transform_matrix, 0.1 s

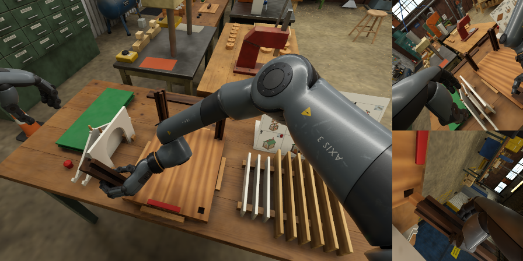R 402 255 167, 26 94 -21, -95 21 -22, 27, tips 17 26 123, 26 69 125, 6 69 124, -15 69 121. L 476 385 381, 0 0 -100, -91 42 0, 48, tips 17 -14 123, 26 -79 125, 6 -79 124, -15 -79 121. Base. Head 0 49. Camera 129 0 701, 66 0 -75, 0 -100 0
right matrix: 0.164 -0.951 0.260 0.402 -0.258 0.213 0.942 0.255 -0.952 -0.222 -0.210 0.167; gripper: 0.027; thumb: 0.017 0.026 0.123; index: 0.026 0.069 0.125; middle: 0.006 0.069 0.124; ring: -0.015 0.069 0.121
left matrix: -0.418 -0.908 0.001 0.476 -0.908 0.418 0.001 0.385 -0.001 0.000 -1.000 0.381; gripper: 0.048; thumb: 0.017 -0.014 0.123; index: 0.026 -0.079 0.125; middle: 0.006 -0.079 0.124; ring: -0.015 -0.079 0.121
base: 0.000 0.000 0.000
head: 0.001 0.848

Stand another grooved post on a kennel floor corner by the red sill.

right matrix: 0.164 -0.951 0.261 0.402 -0.257 0.214 0.942 0.256 -0.952 -0.222 -0.210 0.161; gripper: 0.013; thumb: 0.021 0.064 0.107; index: 0.024 0.044 0.116; middle: 0.006 0.056 0.119; ring: -0.015 0.061 0.118
left matrix: -0.418 -0.908 0.001 0.476 -0.908 0.418 0.001 0.385 -0.001 0.000 -1.000 0.382; index: 0.027 -0.080 0.124; ring: -0.016 -0.079 0.121
